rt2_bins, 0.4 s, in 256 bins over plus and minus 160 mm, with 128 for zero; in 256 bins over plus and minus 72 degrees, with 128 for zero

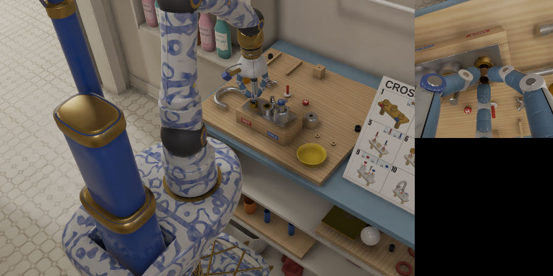R 392 40 866, 0 0 -100, 72 69 0, 12, tips 0 -14 146, 12 7 146, -13 7 146. Base. Camera -485 -652 1799, 49 52 -70, 65 -76 -10

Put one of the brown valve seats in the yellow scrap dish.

0 121 86 168 128 128 128 255 128 130 127 126 127 127 130 126 127 128 128 128
